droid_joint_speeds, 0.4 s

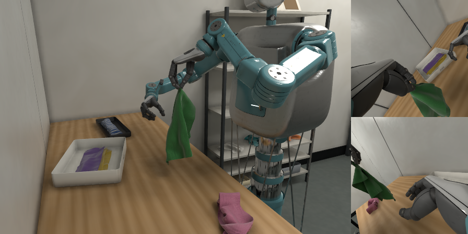R joints 34 54 -43 85 132 -48 -11, 468 -201 197, -28 86 -43, 95 31 0, 36, tips 15 21 124, 21 72 125, 4 72 125. L joints 74 24 -56 123 42 -99 55, 462 36 367, 15 -6 -99, -92 36 -16, 0, tips 14 -43 123, 24 -53 125, 5 -54 125. Torso joints 368. Base. Camera 839 903 532, -37 -89 -29, -92 39 -2

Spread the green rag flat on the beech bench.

[0.16, -0.12, -0.07, -0.07, -0.05, -0.24, 0.04, 0.62, 0.000, 0.000, 0.000, 0.000, 0.000, 0.000, 0.000, 0.000, 0.000, 0.01, -0.07, -0.02, 0.05, 0.05, -0.03, -0.01, 1.00, 0.000, 0.000, 0.000, 0.000, 0.000, 0.000, 0.000, 0.000, 0.000, 0.000, 0.000, 0.000, 0.000]
